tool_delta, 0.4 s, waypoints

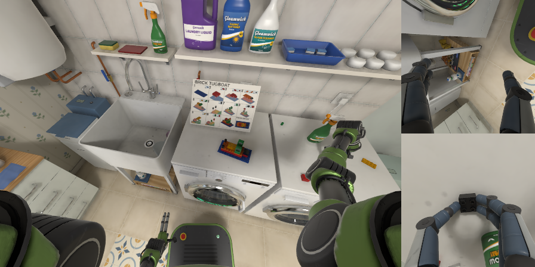R 759 720 400, 0 100 0, -94 0 35, 28, tips 0 -23 146, 12 22 147, -12 22 147. L -221 1083 95, 0 69 72, 0 72 -69, 126, tips 0 75 145, 12 -74 147, -12 -74 147. Base. Head 0 52. Camera 1595, 0 78 62, 100 0 0

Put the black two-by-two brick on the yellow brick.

R500500500501500499483t500527486i500479491m500479491 L499500500500500500500 B500500500
